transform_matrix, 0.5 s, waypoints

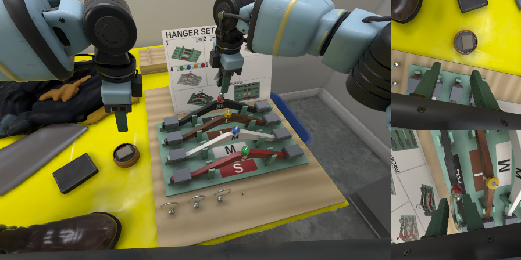R 642 -105 184, -1 0 -100, -98 -20 1, 24. L 480 160 225, -4 22 -98, 98 20 0, 48. Base. Head -2 52. Camera 196 -3 535, 61 -2 -79, -4 -100 0
right matrix: 0.197 -0.980 -0.006 0.642 -0.980 -0.197 -0.003 -0.105 0.002 0.006 -1.000 0.184; gripper: 0.024
left matrix: -0.191 0.981 -0.041 0.480 0.956 0.196 0.218 0.160 0.222 0.002 -0.975 0.225; gripper: 0.048
base: 0.000 0.000 0.000
head: -0.036 0.909

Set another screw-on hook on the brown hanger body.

right matrix: 0.487 -0.873 -0.004 0.631 -0.873 -0.487 -0.004 -0.104 0.001 0.005 -1.000 0.267; gripper: 0.027
left matrix: -0.191 0.981 -0.041 0.479 0.956 0.196 0.218 0.160 0.222 0.003 -0.975 0.225
